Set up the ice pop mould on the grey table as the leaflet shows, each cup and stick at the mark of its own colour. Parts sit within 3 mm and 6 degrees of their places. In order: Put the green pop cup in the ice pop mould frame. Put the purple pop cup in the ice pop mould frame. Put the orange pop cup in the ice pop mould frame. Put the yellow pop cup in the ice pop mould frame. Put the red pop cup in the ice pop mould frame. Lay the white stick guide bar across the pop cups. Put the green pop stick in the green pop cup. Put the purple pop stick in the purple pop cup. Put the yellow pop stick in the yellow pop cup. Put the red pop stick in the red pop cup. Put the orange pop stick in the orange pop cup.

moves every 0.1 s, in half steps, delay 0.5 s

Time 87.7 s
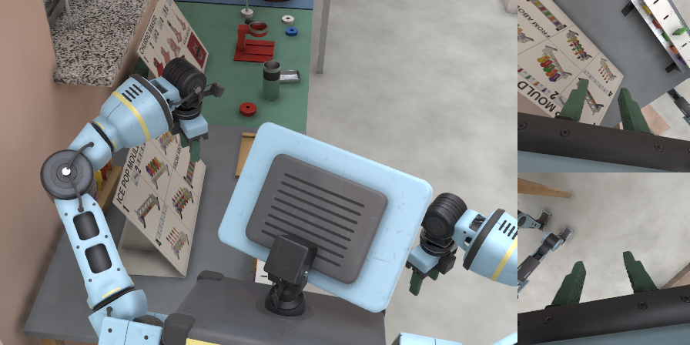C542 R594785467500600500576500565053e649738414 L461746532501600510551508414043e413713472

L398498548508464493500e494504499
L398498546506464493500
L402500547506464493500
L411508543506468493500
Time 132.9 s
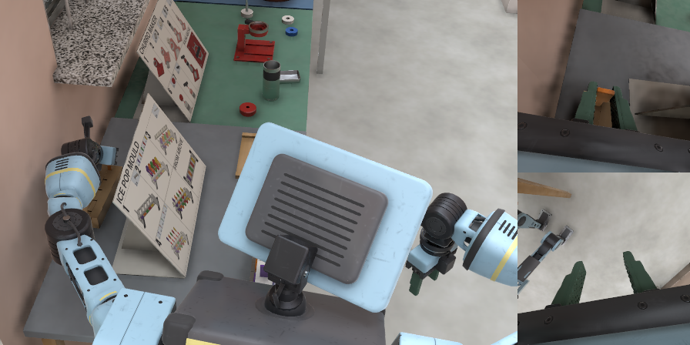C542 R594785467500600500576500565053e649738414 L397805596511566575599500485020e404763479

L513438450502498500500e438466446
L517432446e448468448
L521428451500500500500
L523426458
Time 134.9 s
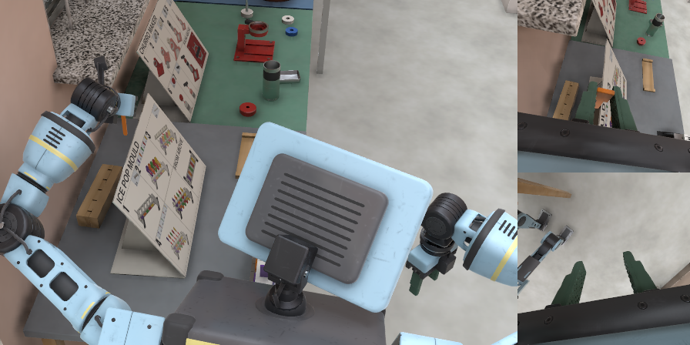C542 R594785467500600500576500565053e649738414 L422736560508565576599502487020e385736459

L570528451
L569530453
L567532453500500498500
L567534453
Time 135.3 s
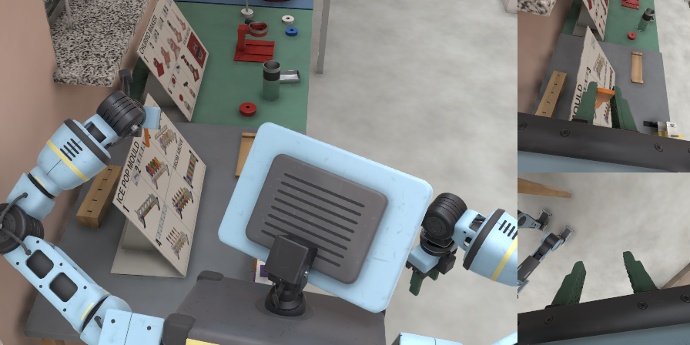C542 R594785467500600500576500565053e649738414 L439736547508565576599502488020e385735458

L567536455
L567536455498500500500
L567538455e533484527
L567538455500498500500
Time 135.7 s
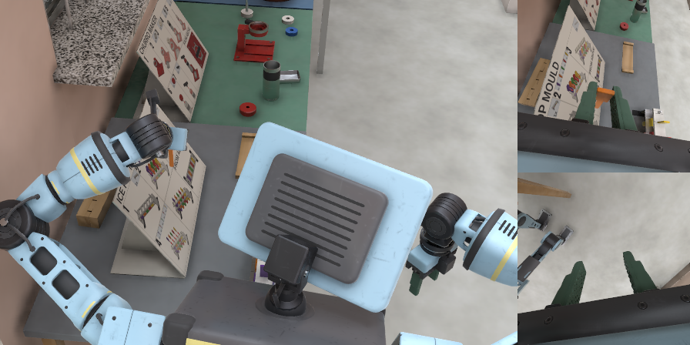C542 R594785467500600500576500565053e649738414 L454742537508565576599502488020e387736461

L564538456500498498500
L564542456
L564544456
L566542457498498500500e564482538
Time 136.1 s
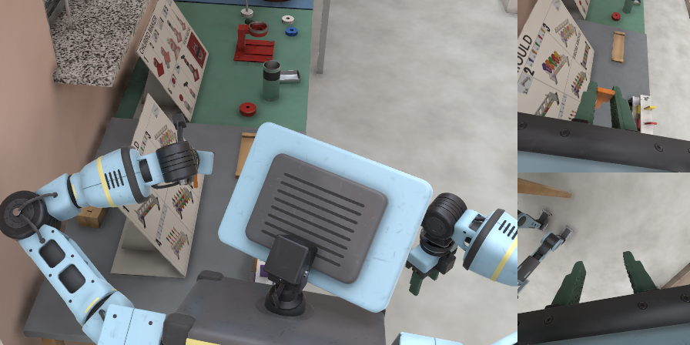C542 R594785467500600500576500565053e649738414 L469750527508565576599501489020e392735466

L566544459e573474534
L564544458e577486535
L562544458500498500500e580494535
L562546460
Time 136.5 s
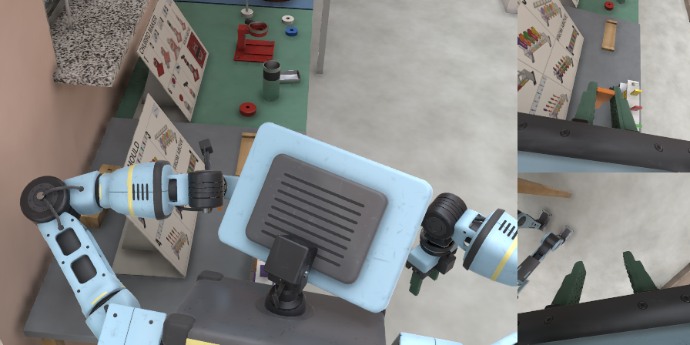C542 R594785467500600500576500565053e649738414 L483759517508565576599500490020e401733473

L559544463
L545532471
L528518481498498500500
L514510491
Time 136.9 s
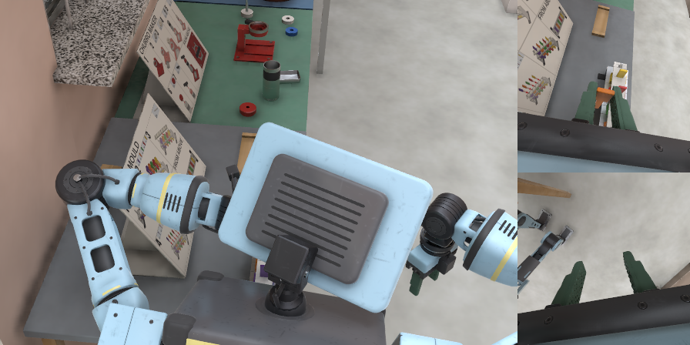C542 R594785467500600500576500565053e649738414 L497768508506565576600500491020e416729481

L505506497
L500504500
hold
hold
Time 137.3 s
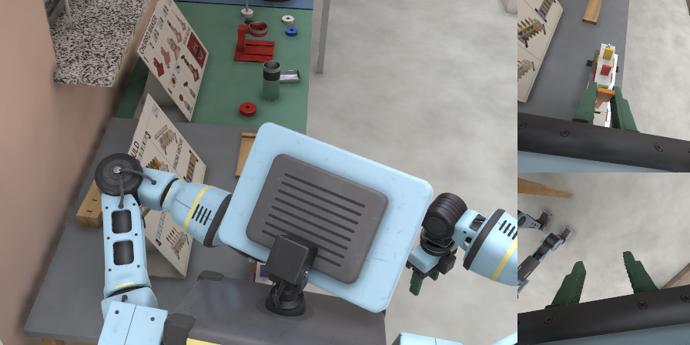C542 R594785467500600500576500565053e649738414 L508776501506565576600500492020e433730488

hold
L500502500
L500506500502500498500
L498510500502498498500
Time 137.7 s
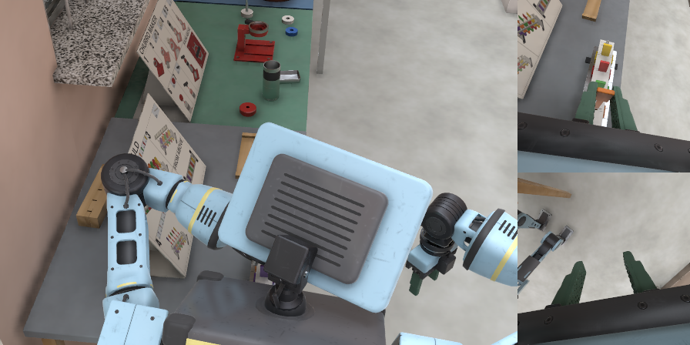C542 R594785467500600500576500565053e649738414 L509777500505565576600500493020e436731488

L498512500
L500512500
L500512500
L500512500
L500510500
L500506500
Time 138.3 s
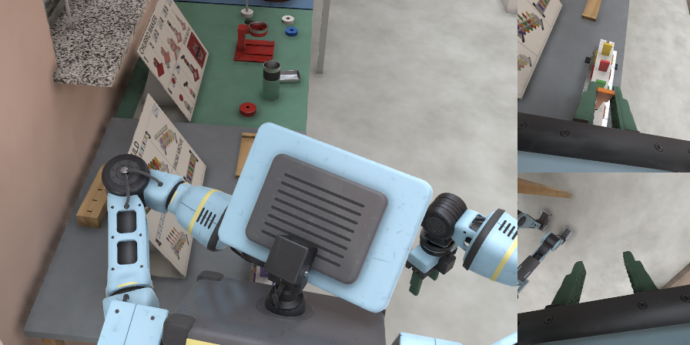C542 R594785467500600500576500565053e649738414 L509779500505565576600499494020e437732489

L500504500
hold
hold
L500514500e504502501
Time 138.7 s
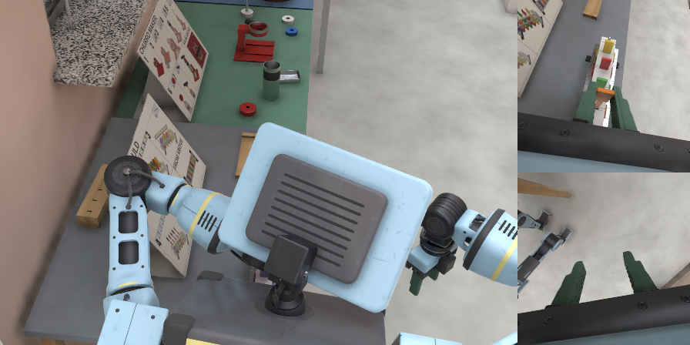C542 R594785467500600500576500565053e649738414 L509781500505565576600500494020e437733489

L500528500e505508503
L500540500
L500548498
L500548500
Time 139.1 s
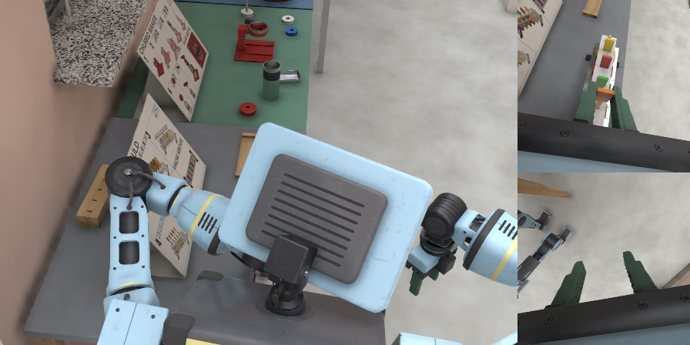C542 R594785467500600500576500565053e649738414 L509782500505565576600500494020e437734489

L500542500
L500532500
L500520498
L500510500
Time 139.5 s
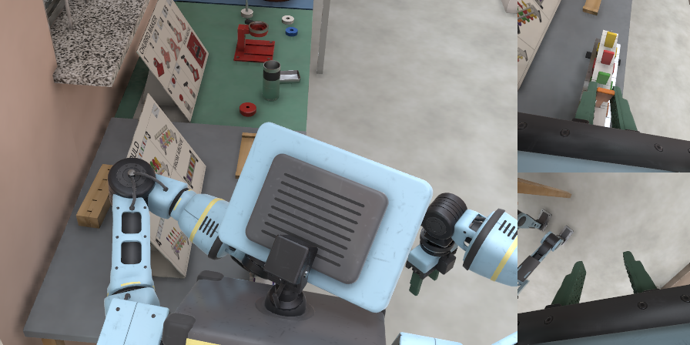C542 R594785467500600500576500565053e649738414 L509787500505564576600500494020e438736490

hold
hold
hold
L500500500500500500513
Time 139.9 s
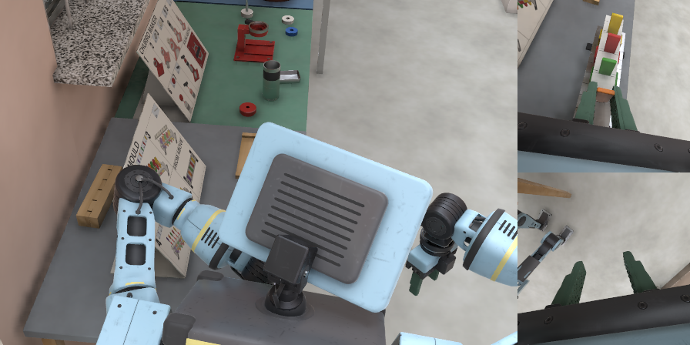C542 R594785467500600500576500565053e649738414 L509796500505564576600500494020e440742492

hold
hold
hold
hold
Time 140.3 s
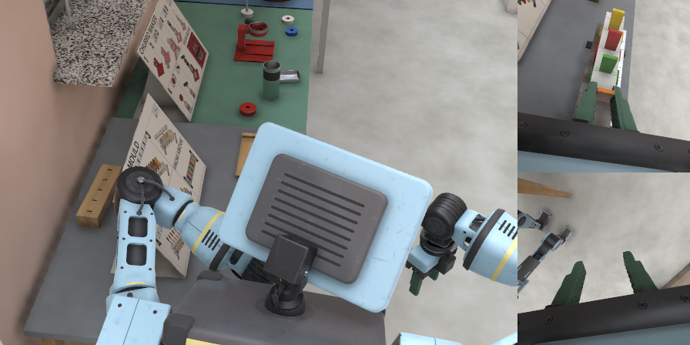C542 R594785467500600500576500565053e649738414 L509798500505564576600500494020e440743492

hold
Re500500500 L500482500e498482498
L498462500e495470493
L498438500e486460491
L491424502496500501537e472456486
L474430507487500501500e449458479
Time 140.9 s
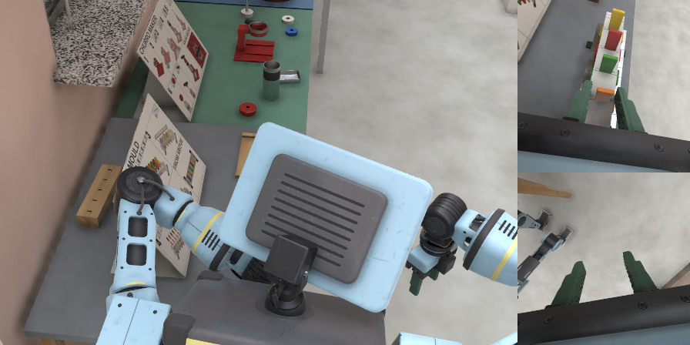C542 R594785467500600500576500565053e649738414 L509798500505564576600500494033e440743492

L455446511479500502500e423474476
L439460516473500501500e406490470
L431466518469500502500
L433472517471500502500
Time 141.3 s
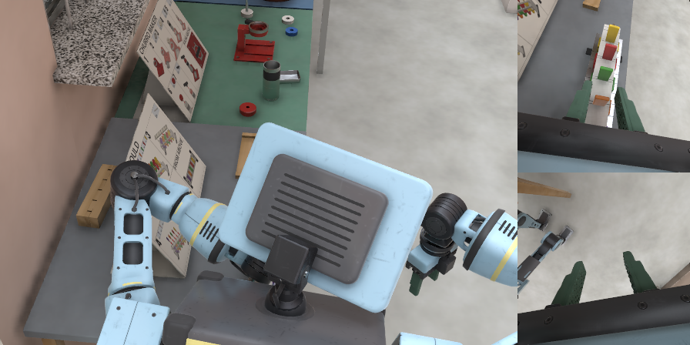C542 R594785467500600500576500565053e649738414 L509788500505565576600500494033e439738491

L446476513475500501500
L463486509484500501500
L479492504490500500500
L489496502
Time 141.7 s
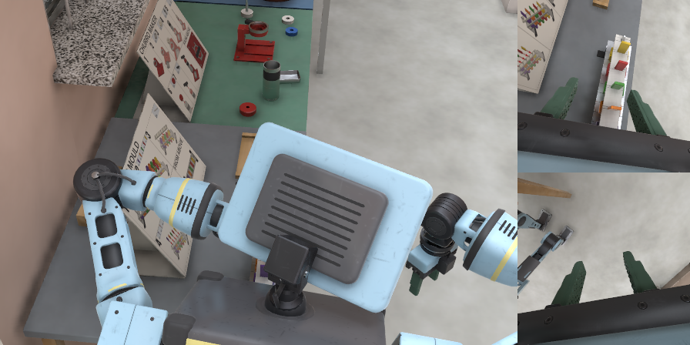C542 R594785467500600500576500565053e649738414 L498777503505577564600499494070e423732485

hold
hold
hold
hold
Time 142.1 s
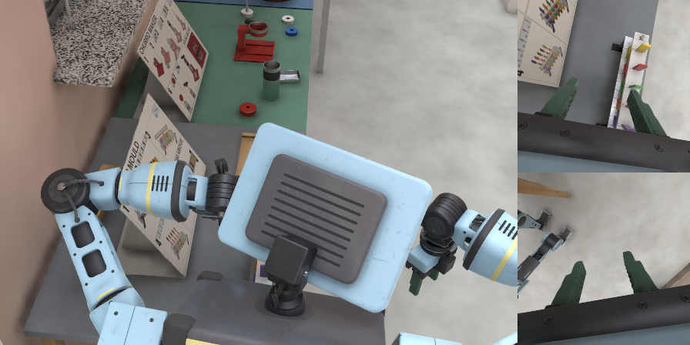C542 R594785467500600500576500565053e649738414 L488772505505586551600499493070e409733479

hold
hold
hold
hold
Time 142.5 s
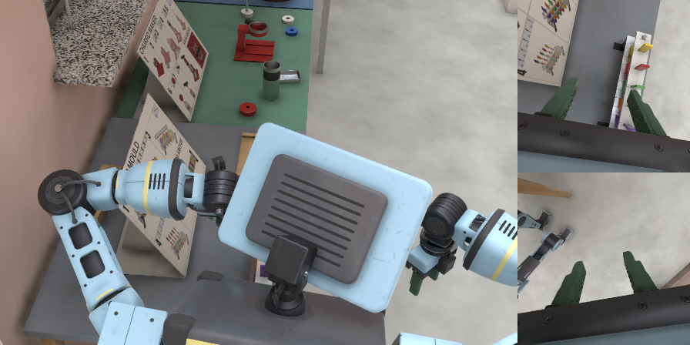C542 R594785467500600500576500565053e649738414 L487772505505587550600498493070e408733478

hold
hold
hold
hold
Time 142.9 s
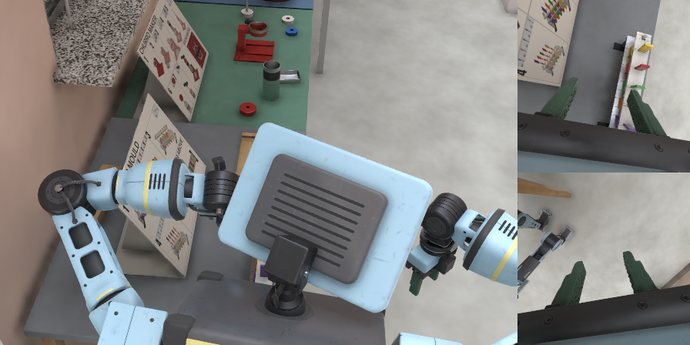C542 R594785467500600500576500565053e649738414 L487772505505586550600499493070e408733478

hold
hold
hold
hold
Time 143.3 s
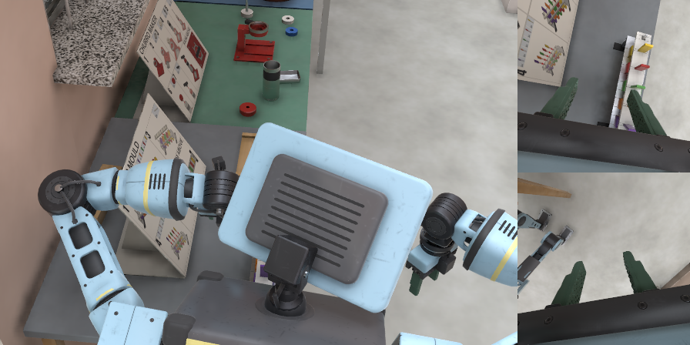C542 R594785467500600500576500565053e649738414 L487772505505586550600499493070e408733478

done
